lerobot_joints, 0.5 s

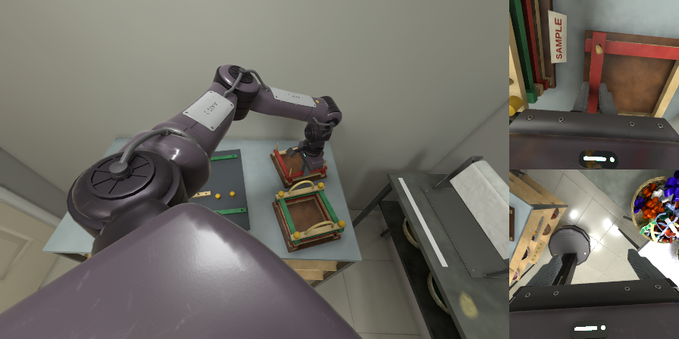R joints 1 138 13 118 -73 47 131, 381 -343 414, 0 0 -100, 0 -100 0, 110. L joints 83 37 -110 63 -66 6 95, 569 305 56, -1 0 -100, 40 92 0, 16. Torso joints 811. Base. Head 50 52. Camera 105 58 695, 39 47 -79, 77 -64 0
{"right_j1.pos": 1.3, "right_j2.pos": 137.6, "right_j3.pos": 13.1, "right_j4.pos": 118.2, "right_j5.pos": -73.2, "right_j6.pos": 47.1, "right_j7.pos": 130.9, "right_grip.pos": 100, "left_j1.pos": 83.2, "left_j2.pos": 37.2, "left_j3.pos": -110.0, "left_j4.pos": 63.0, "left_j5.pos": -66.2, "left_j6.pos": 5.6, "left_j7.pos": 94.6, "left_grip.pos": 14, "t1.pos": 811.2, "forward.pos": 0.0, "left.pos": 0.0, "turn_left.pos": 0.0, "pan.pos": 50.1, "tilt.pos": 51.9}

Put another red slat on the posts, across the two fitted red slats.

{"right_j1.pos": 1.2, "right_j2.pos": 137.6, "right_j3.pos": 13.1, "right_j4.pos": 118.2, "right_j5.pos": -73.2, "right_j6.pos": 47.1, "right_j7.pos": 130.9, "right_grip.pos": 100, "left_j1.pos": 82.7, "left_j2.pos": 37.4, "left_j3.pos": -109.9, "left_j4.pos": 63.0, "left_j5.pos": -65.5, "left_j6.pos": 5.5, "left_j7.pos": 94.4, "left_grip.pos": 28, "t1.pos": 811.2, "forward.pos": 0.1, "left.pos": 0.0, "turn_left.pos": 0.0, "pan.pos": 50.0, "tilt.pos": 51.9}
